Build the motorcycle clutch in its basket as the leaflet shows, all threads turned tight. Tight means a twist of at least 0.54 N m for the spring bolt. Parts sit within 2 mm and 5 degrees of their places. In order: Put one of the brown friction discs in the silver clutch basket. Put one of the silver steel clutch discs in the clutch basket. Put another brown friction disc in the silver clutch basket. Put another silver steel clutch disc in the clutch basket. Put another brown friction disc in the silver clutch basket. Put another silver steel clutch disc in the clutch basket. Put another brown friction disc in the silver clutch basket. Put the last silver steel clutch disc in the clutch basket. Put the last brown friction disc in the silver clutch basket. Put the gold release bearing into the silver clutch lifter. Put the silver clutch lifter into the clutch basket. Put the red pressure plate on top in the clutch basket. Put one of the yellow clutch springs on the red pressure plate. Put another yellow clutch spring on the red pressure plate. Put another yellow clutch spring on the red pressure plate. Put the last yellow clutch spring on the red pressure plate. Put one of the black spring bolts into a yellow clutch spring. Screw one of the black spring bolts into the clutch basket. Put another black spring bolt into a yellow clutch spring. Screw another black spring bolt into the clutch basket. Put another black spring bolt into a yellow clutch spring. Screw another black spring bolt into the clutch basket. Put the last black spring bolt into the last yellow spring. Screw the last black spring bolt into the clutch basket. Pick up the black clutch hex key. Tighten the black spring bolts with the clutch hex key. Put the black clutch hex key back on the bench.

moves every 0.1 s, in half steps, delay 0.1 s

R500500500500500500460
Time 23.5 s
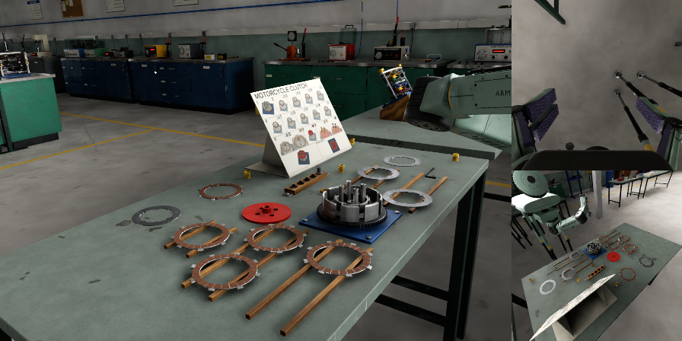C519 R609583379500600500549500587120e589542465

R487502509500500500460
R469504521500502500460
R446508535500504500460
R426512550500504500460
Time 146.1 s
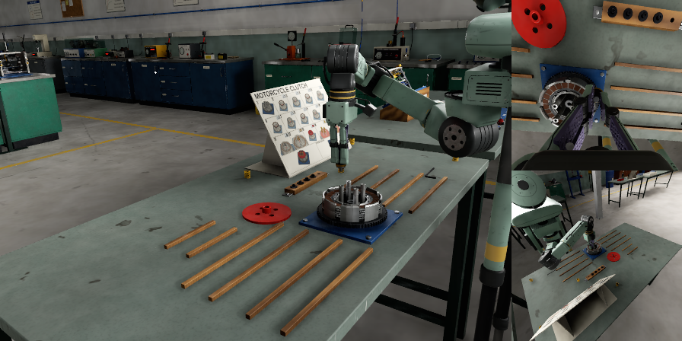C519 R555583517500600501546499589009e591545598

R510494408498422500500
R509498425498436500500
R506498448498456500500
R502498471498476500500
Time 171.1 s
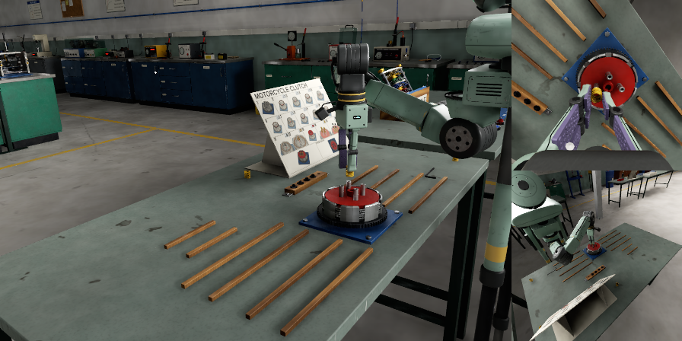C519 R556582502500600500512500401018e576547587

hold
hold
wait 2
R500514500e509488504
R500530500e518478509
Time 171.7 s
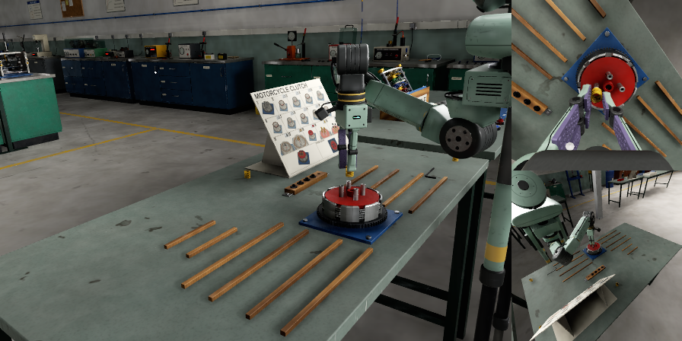C519 R556582503500600500511500401018e576547587

R500534500e512490508
R500532500e503506505
R498540500
R494542501
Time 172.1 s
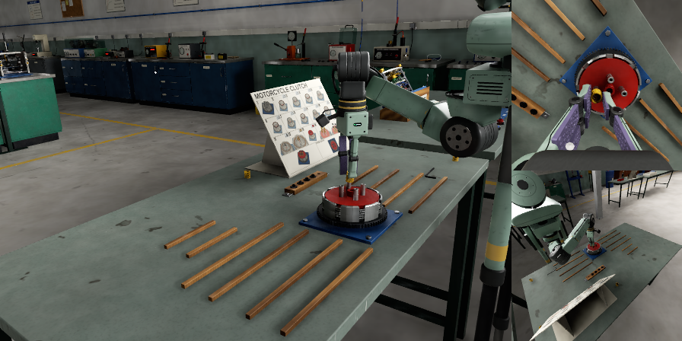C519 R557587502500600500511500401019e579544588

R498524500
hold
hold
hold
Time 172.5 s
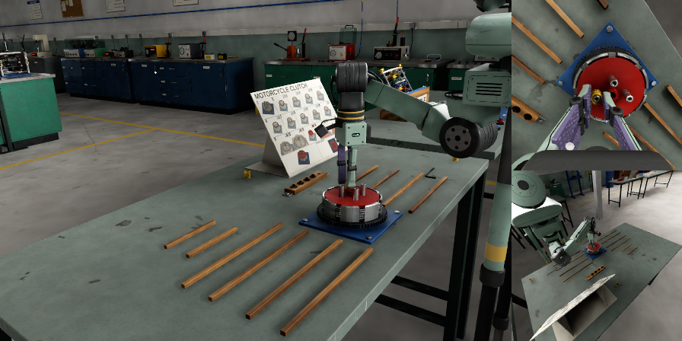C519 R556593503500600500511500401018e578547589

hold
R500502500500500500510
R500502500500500500508
hold
hold
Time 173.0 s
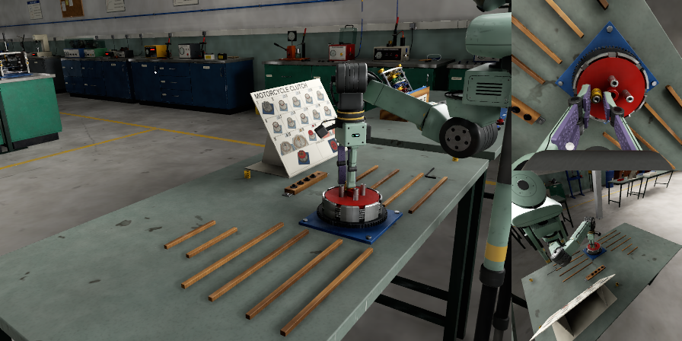C519 R556593503500600500511500401023e578547589

hold
hold
R500490500
R500476500
R500468500
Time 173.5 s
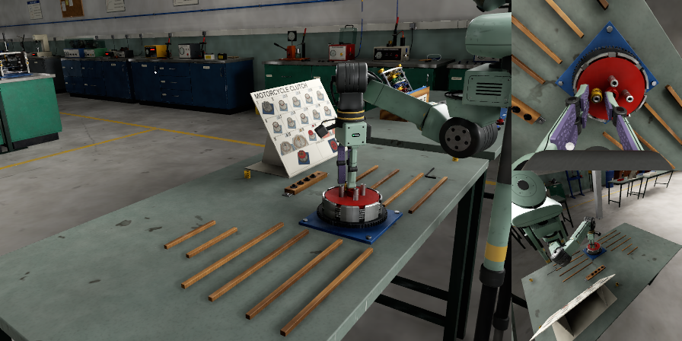C519 R556591503500600500511500401026e578546589

R500468500
R500478500e503486495
Re504488497
hold
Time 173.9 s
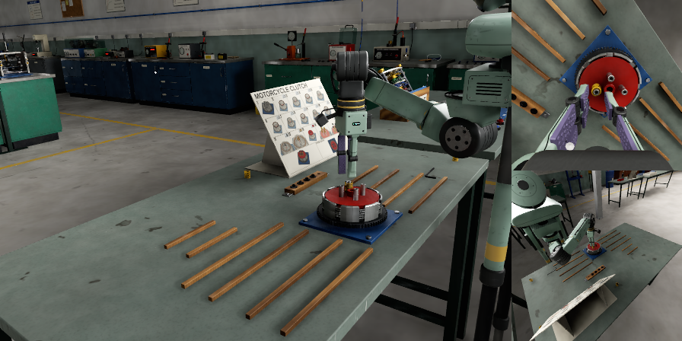C519 R556586503500600500511500401026e579544588

R500500500
hold
hold
R507502523500510500510
R514504548500524500500
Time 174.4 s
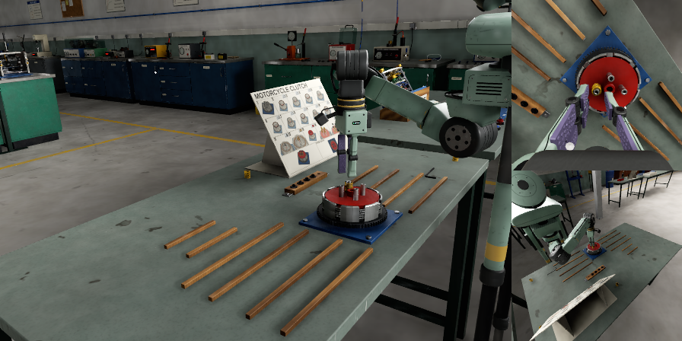C519 R556586503500600500511500401026e579543588

R522504577500536500500e569506557
R526506597500546500500e594508571
R530506608500550500500e610514571
R531506614500554500500e617520564
